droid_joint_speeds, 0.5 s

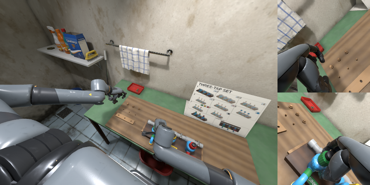R joints 39 31 -82 118 4 -81 81, 412 64 104, 1 0 -100, 96 28 1, 30, tips 10 24 123, 26 74 125, 6 66 123, -13 40 60. L joints -41 97 8 128 47 -28 46, 456 387 182, 1 1 -100, -99 16 -1, 22, tips 17 -19 107, 26 -73 109, 6 -44 74, -13 -40 66. Torso joints 745. Base. Camera 123 38 704, 63 35 -69, 48 -88 0

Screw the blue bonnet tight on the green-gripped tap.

[0.02, 0.08, 0.01, 0.03, 0.05, 0.13, -0.12, 0.85, 0.002, -0.003, 0.000, 0.000, 0.000, 0.000, 0.000, 0.000, 0.000, 0.000, 0.001, -0.002, 0.00, 0.00, 0.00, 0.00, 0.00, 0.00, 0.00, 0.77, 0.000, 0.000, 0.000, 0.000, 0.000, 0.000, 0.000, 0.000, 0.000, 0.000, 0.000, 0.000, 0.000, 0.000, 0.000, 0.000]
